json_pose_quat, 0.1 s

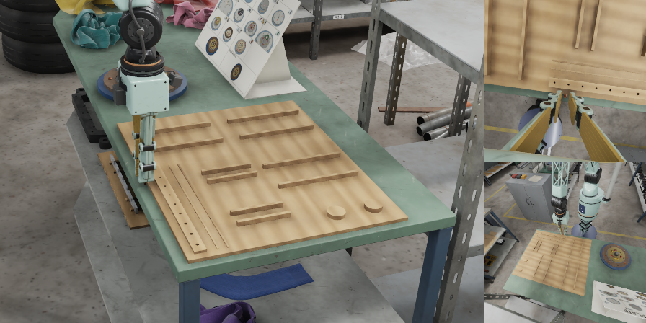R 593 231 41, -1 0 -100, 64 -77 0, 20. Base. Camera 1235 -1117 919, -26 83 -50, 95 32 4
{"arm": {"position": [0.593, 0.231, 0.041], "rotation": [0.001, -0.941, -0.337, 0.004], "gripper": 0.020}, "base": [0.000, 0.000, 0.000]}

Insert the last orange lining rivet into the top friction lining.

{"arm": {"position": [0.594, 0.231, 0.031], "rotation": [0.001, -0.941, -0.337, 0.002]}}
